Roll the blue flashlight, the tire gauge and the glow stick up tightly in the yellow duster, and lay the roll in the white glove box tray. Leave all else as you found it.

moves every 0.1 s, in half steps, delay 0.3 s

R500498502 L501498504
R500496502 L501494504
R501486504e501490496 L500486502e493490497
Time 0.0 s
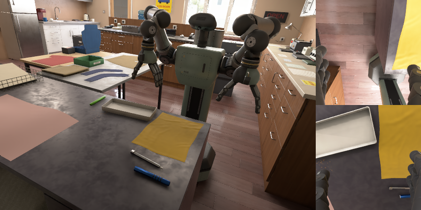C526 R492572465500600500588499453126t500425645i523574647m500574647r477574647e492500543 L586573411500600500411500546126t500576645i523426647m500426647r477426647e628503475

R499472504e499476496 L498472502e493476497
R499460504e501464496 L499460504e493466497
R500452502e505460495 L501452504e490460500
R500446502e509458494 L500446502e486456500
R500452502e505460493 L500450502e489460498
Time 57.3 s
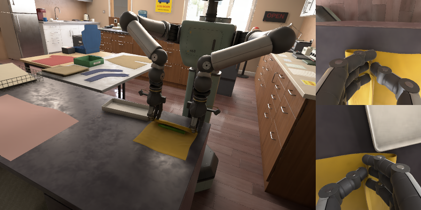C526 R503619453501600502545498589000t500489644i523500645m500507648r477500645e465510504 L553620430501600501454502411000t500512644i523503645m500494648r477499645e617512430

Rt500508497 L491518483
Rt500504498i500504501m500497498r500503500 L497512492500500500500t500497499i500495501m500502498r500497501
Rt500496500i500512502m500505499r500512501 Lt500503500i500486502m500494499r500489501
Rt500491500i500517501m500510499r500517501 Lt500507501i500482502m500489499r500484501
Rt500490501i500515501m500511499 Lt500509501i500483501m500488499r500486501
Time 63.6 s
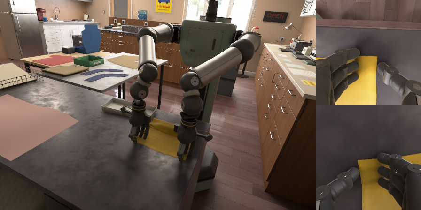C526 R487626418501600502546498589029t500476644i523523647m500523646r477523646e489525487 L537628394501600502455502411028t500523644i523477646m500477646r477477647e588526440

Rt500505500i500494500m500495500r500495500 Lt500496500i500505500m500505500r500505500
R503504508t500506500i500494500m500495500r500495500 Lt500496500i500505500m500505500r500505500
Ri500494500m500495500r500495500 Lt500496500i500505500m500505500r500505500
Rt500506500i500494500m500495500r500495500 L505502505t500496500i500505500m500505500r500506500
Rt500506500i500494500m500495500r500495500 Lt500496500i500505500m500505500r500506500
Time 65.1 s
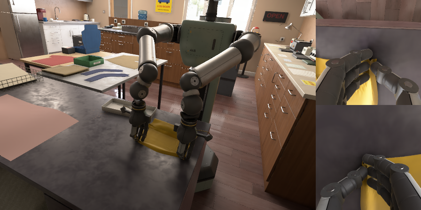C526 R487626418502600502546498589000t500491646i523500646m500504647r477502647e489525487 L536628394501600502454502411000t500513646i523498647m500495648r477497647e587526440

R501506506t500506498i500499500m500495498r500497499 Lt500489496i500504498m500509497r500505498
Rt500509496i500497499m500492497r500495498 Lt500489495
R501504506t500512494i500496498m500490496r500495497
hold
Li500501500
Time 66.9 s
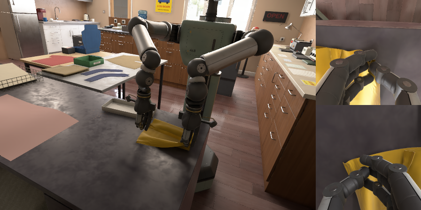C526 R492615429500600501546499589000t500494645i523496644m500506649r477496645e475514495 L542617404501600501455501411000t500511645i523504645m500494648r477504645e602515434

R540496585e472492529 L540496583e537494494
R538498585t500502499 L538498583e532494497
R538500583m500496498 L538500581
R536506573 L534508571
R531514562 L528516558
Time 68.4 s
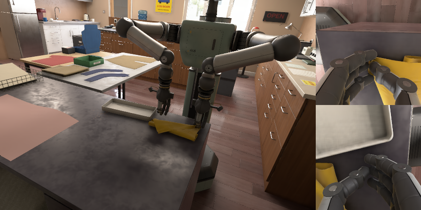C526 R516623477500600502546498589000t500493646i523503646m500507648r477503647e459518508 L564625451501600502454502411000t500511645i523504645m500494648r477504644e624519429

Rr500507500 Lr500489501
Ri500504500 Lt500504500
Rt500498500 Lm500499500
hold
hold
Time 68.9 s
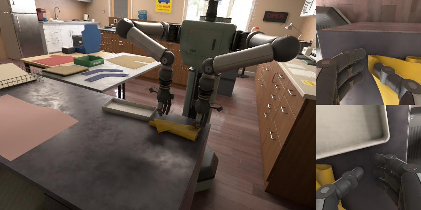C526 R516624478500600502546498589017t500482645i523516646m500517647r477516647e459519508 L565625452502600502454502411018t500518645i523485647m500483646r477485646e624519429

hold
hold
R500500500 L500500500
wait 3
R500480500 L500482502
R501460496t500498500i500502500m500502500r500502500 L500464502e504474501
R507444479t500495500i500505500m500505500r500505500 L506446497e516462501
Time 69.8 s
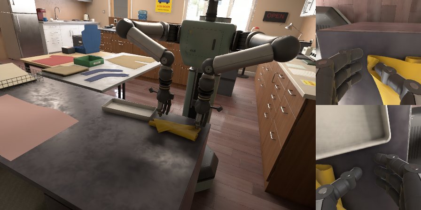C526 R516624478500600502546498589019t500480645i523518646m500518647r477518647e459519508 L564626452502600502454502411020t500520645i523482647m500482646r477483647e624519429

R512442460t500492500i500508500m500509500r500508500 L513436492t500502500i500498500m500498500r500498500e525458504
R516458428498500500500t500489500i500510500m500511500r500511500e536470470 L527432477500498500500t500505500i500495500m500495500r500494500e544456507
R523480405t500488500i500511500m500512500r500512500 L543436465r500495500e559446511
R525490396498500502500t500487500i500512500m500512500r500512500 L557440452500498500500e570440517
R523492405t500487500i500512500m500512500r500512500 L562446447e574456518
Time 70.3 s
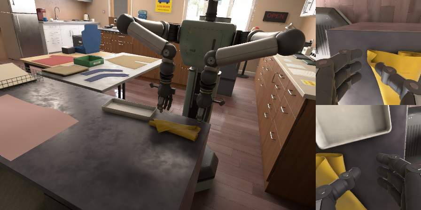C526 R517614473500600502546498589027t500477645i523522646m500522647r477522647e461512508 L565615451501600502454502411021t500520645i523482647m500482646r477482647e627512429

R517494430t500488500i500511500m500511500r500511500 L559450452500498500500e570474519
R511496456t500492500 L552454457e560482518
R505498479 L539464467500498498500
L525478480
L511490492
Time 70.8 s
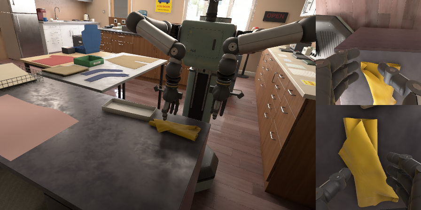C526 R523611449500600501546499589061t500460645i523539647m500539647r477539647e475510496 L579600438500600502456502410030t500525645i523477647m500477646r477477647e646500434

R498500502498500500500 L502496498
hold
hold
hold
hold
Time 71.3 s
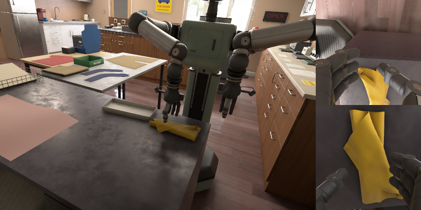C526 R523610446499600500546500589069t500456645i523542647m500543647r477543647e477510495 L586595432501600502456502410030t500525645i523477647m500477646r477477647e653498436

R499498504 L499498504
hold
hold
R498498502
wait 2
Rt500498500i500504501m500502500r500503500
Rt500490502i500514500m500509501r500519500
Rt500481503i500535497m500520502r500536496
Rt500473500i500546490m500526500r500551485
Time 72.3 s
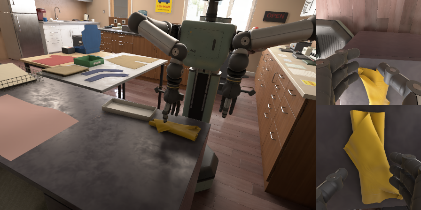C526 R523610446499600500546500589069t500456645i523543647m500543647r477543647e476510495 L586595433501600502456502410030t500525645i523477647m500477646r477477647e653498436

Rt500480499i500540486m500522498r500537486
Rr500523487
Rt500492498i500513490r500510492
Ri500510491r500506495
hold
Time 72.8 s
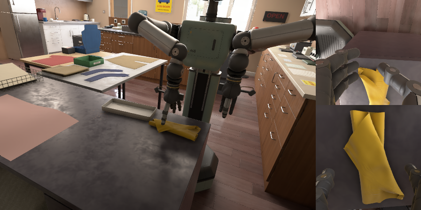C526 R523610446499600500546500589122t500431647i523593637m500571648r477594636e476510495 L586595433501600502456502410030t500525645i523477647m500477646r477477647e653498436

R498498502500494498500t500503500i500505496m500497500
R496498501500484498500t500508500m500493500
R494500499502476498500t500511500m500490500
R493500497502472498500t500510499m500490499
R493500495501470496500t500509499m500490499
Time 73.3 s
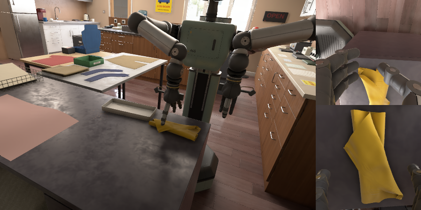C526 R523610446500600500543500590126t500427645i523601631m500572647r477602629e476510495 L586595433501600502456502410030t500525645i523477647m500477646r477477647e653498436

R491500497501470496500t500507500m500490500
R491500497501470496500t500506500m500489500
R491500497501470496500t500506500m500489500
R493500497502470498500t500507500m500488500
R493502497502470498500t500508499m500488500
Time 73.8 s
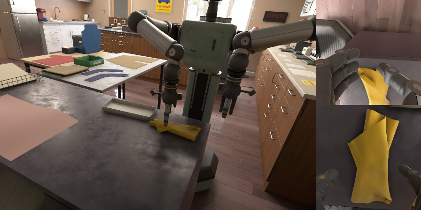C526 R521611444503600502518497598097t500440645i523603629m500556646r477602629e476509495 L586595432501600502456502410030t500525645i523477647m500477646r477477647e653498436

R493502497501468496500t500508499m500488500
R491500497501470496500t500508500m500489500
R492500499501470496500t500509500m500495500
R491500497502470498500t500509500m500496500
R493500497502470498500t500509500
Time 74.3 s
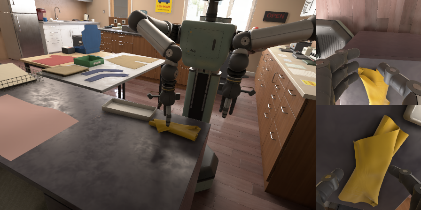C526 R519612443505600505488496599070t500450645i523603629m500538646r477602629e477508495 L586595433501600502456502410030t500525645i523477647m500477646r477477647e653498436

R493500497501468496500t500509500
R491500497503468495500t500501500m500497500
R491500497502470498500t500504500i500498502m500491499r500498502
R493500497502470498500t500502500i500499500m500499500r500501500
R493500497501470496500t500501500m500501500e519492491
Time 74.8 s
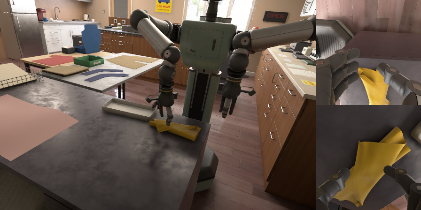C526 R517612442506599508460495591054t500461645i523603629m500533647r477602629e478507494 L586595433501600502456502410030t500525645i523477647m500477646r477477647e653498436

R493500497501470496500t500504500i500501499
R491500497501470496500i500504496m500502500
R491500497502470498500i500504496
R494500499502470498500i500504496
R494502499501470496500
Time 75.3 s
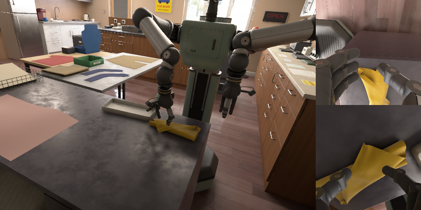C526 R516612440507599512435495576049t500464645i523599632m500531646r477602630e482505492 L586595433501600502456502410030t500525645i523477647m500477646r477477647e653498436

R493502497501470496500i500504496
R493500497502470498500e511512492
R493498497502474498500
R494500501502484498500
hold
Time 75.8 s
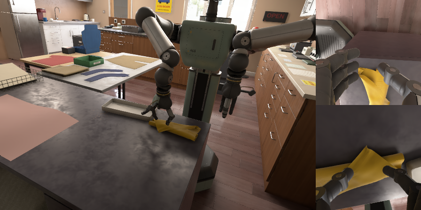C526 R514613439506599515416496554048t500466645i523600632m500531646r477601630e486504491 L586595433501600502456502410030t500525645i523477647m500477646r477477647e653498436

R501498504500498500500
hold
hold
R501514504
R501530504
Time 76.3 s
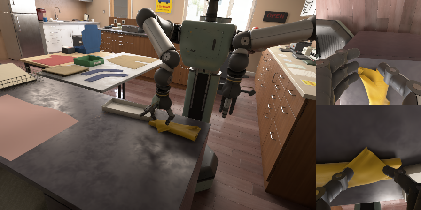C526 R513613439505598517411497545048t500466645i523600632m500531646r477601630e487505490 L586595433501600502456502410030t500525645i523477647m500477646r477477647e653498436

R501540506 L498498502
R501542506e501542492
R501540506e495544495
R501532506e497534496
R501518504e505520495
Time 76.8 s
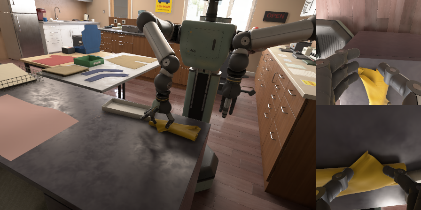C526 R513620439505598517411497545048t500466645i523600632m500531646r477601630e488509489 L586595432501600502456502410030t500525645i523477647m500477646r477477647e653498436

Re504510497
hold
hold
hold
hold
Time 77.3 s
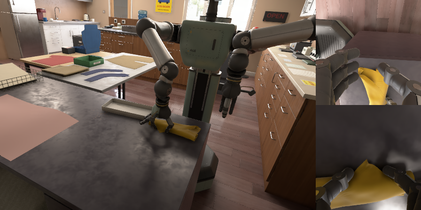C526 R514626439505598517411497545047t500466645i523600632m500531646r477601630e487515488 L586595433501600502456502410030t500525645i523477647m500477646r477477647e653498436

R501502504
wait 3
Rt500501500i500503497m500499500
Rt500505500m500495500
hold
hold
R499502504t500505500m500496500
Rt500505500m500496500
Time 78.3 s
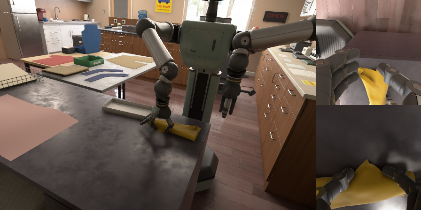C526 R514626439505598517411497545045t500467645i523599632m500530646r477601630e487516488 L585595433501600502456502410030t500525645i523477647m500477646r477477647e653498436

Rm500496500
Rt500505500m500496500
Rt500505500m500496500
Rt500505500m500496500
Rt500505500m500496500
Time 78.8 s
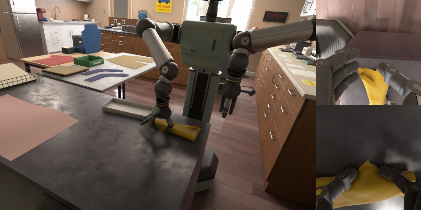C526 R514626439505598517411497545034t500472645i523599632m500524646r477601630e487516488 L586595433501600502456502410030t500525645i523477647m500477646r477477647e653498436

Rt500505500m500496500
Rt500505500m500496500
Rt500505500m500496500
Rt500505500m500496500
Rt500505500m500496500
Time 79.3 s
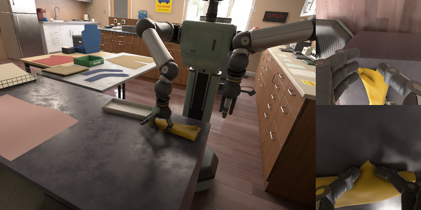C526 R514626439506598517411497545024t500476645i523599632m500518646r477601630e487516488 L586595433501600502456502410030t500525645i523477647m500477646r477477647e653498436

Rt500505500m500496500
Rt500505500m500496500
Rt500505500m500496500
Rt500506500m500495500
Rt500506500m500495500
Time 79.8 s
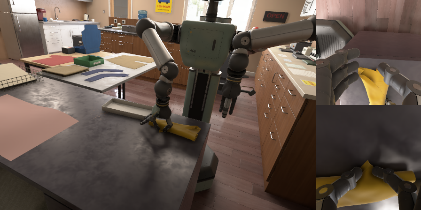C526 R514626439505598517411497545014t500481645i523599632m500513646r477601630e487516488 L586595433501600502456502410030t500525645i523477647m500477646r477477647e653498436

R497500505t500506500m500495500
Rt500506500m500495500
R498502502t500506500m500495500
Rt500506499m500494499
Rt500503499m500497499
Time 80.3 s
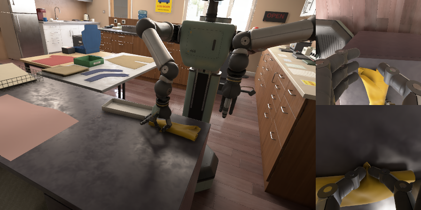C526 R514626440505598517411497545001t500488645i523599632m500507647r477601630e487516488 L586595433501600502456502410030t500525645i523477647m500477646r477477647e653498436

Rt500508497i500503498m500489495r500500499
Rt500513494i500499500m500482491r500497502
R497502505t500516492i500496503m500477487r500494505
Ri500494505r500494505
Ri500494505m500477488r500495503
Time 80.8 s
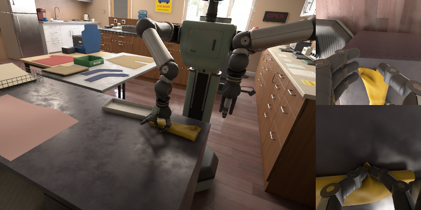C526 R514626439505598517411497545000t500489646i523600632m500506648r477600632e487516488 L586595433501600502456502410030t500525645i523477647m500477646r477477647e653498436

Ri500493505r500496502
Ri500494504r500497502
R499500504i500495503r500493504
R499488506i500495503
R500474510i500495503r500495503
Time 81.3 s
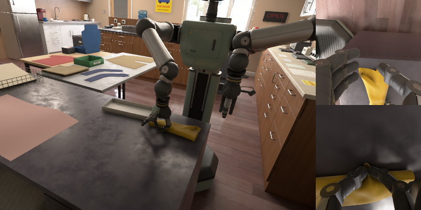C526 R514626440505598517411497545000t500489646i523591638m500506648r477590639e487516488 L586595433501600502456502410030t500525645i523477647m500477646r477477647e653498436

R500464514498498500500i500495503r500496502
R501462520496494503500t500512495i500496502m500483492r500496502
R503462530494490503500t500509497m500487495r500497501
R502462538492488503500
R503468540492486501500i500498500r500499500
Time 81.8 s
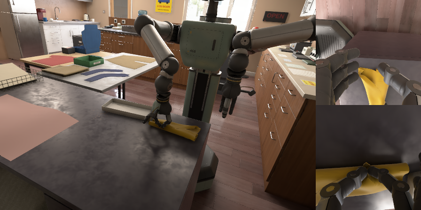C526 R514620442504599516410497544000t500489646i523584642m500506648r477583643e485512490 L585595432501600502456502410030t500525645i523477647m500477646r477477647e653498436

R502476534492488501500t500509496
R499486520i500498501m500487494
R499494508498498500500
hold
hold
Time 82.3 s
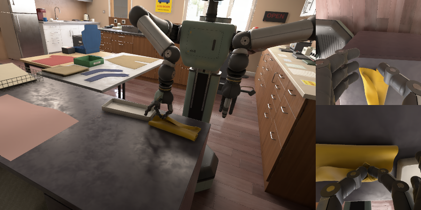C526 R515612450501600509406497534000t500489646i523580644m500506648r477580644e477503496 L585595433501600502456502410030t500525645i523477647m500477646r477477647e653498436

R501500518494494501500
R502500534488490502500
R502500546484486503500
R501502555482484503500
R501506557481484505500
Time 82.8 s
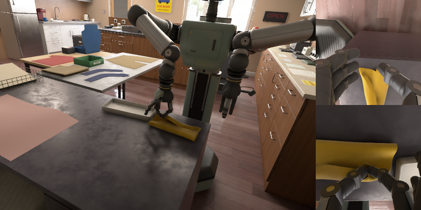C526 R515613452499600506405497531000t500489646i523580644m500506648r477580644e476502497 L585595432501600502456502410030t500525645i523477647m500477646r477477647e653498436

R503508554481484505500
R504510548482486503500
R503512540484488503500
R502518536487490504500
R502520534487490504500e498512498
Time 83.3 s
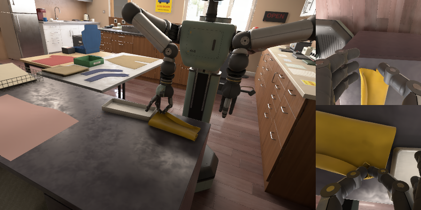C526 R515614465496599489402498518000t500489646i523580644m500506648r477580644e467500505 L585595433501600502456502410030t500525645i523477647m500477646r477477647e653498436

R504520534487490504500e494516499
R503520530488492502500e485530505
R501522528490494502500e483542505
R500518524490494504500i500501499m500488494r500501500e485536505
R502510514t500505497i500506496m500494496r500506497e492524501
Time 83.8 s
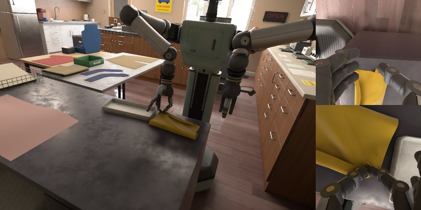C526 R516619474494597475400496509000t500489646i523580644m500506648r477580644e464503506 L585595433501600502456502410030t500525645i523477647m500477646r477477647e653498436

R501502506498498500500t500496498i500514492m500504498r500514492e494512503
Rt500491499i500518489m500512499r500514492e498502502
Rt500489500i500514491m500513500r500513491
Rt500492500i500511492m500510500r500511492
Rt500496500r500505496
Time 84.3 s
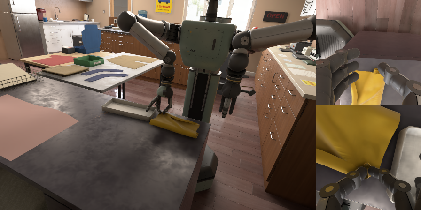C526 R516622478494595470400495505001t500488645i523589639m500508646r477589640e461510507 L585595433501600502456502410030t500525645i523477647m500477646r477477647e653498436

Rm500501500r500507493
Rr500504496
Rr500504497
Ri500502498r500502498
Rr500504497
Rr500502498
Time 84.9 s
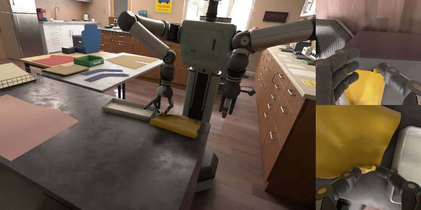C526 R516623478494595470400495505022t500479645i523601630m500519647r477600632e461510507 L585595433501600502456502410030t500525645i523477647m500477646r477477647e653498436

R500496502r500501499
R500486502
R500472502r500502498
R502458498504504499500
R505452491508510497500
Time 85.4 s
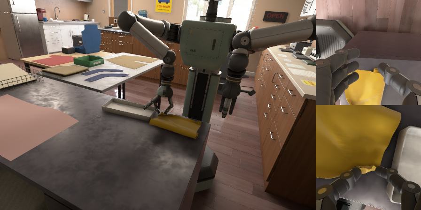C526 R516622478494595470400495505022t500479645i523601631m500519647r477602630e461510507 L585595433501600502456502410030t500525645i523477647m500477646r477477647e653498436

R505452483513516496500
R507456479519518493500 L500498502
R505464481517518493500
R504474485513514494500
R503484493508508497500
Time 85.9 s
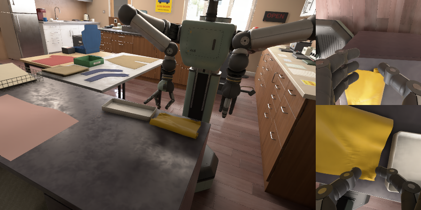C526 R517612476494597476401497512022t500479645i523601631m500519647r477601631e462501509 L585595433501600502456502410030t500525645i523477647m500477646r477477647e653498436

hold
hold
hold
hold
hold
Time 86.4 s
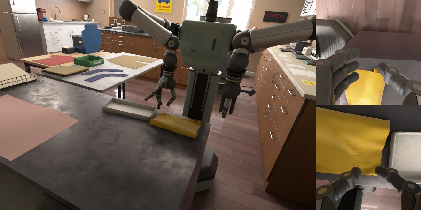C526 R518606473496599486402499522022t500479645i523601631m500519647r477601631e463498510 L585595433501600502456502410030t500525645i523477647m500477646r477477647e653498436

R500500502
hold
R500500500
hold
R498500502
hold
Rt500492503i500498501m500508502r500499501
Rt500474506i500490507m500526505r500491507
Rt500459504i500481513m500539503r500480513
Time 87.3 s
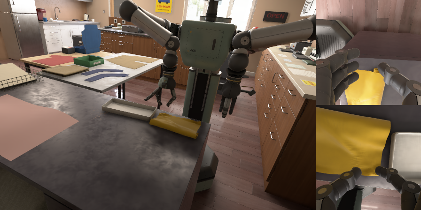C526 R518606472496599486402499522022t500479645i523601631m500519647r477601631e463498509 L585595433501600502456502410030t500525645i523477647m500477646r477477647e653498436

Rt500454498i500483510m500546498r500481512
R500498502i500485506m500532495r500482509
Rt500478494m500518495
hold
Ri500501499m500503499
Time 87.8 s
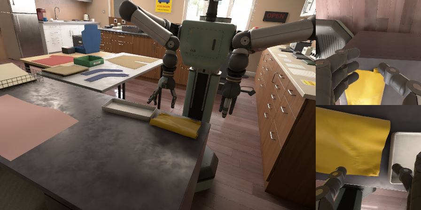C526 R518607472496599486402499522092t500446651i523581645m500556651r477585642e463498509 L585595433501600502456502410030t500525645i523477647m500477646r477477647e653498436

R500498502500502500500t500499499i500499500m500499500r500497501
R501500496500512500500t500504499i500496500m500494500r500494500
R504500489502526498500t500508500i500492500m500491500r500491500
R507502481501546496500t500510500i500490500m500490500r500490500e515504483
R510502474501560496500t500510500i500490500m500490500r500490500
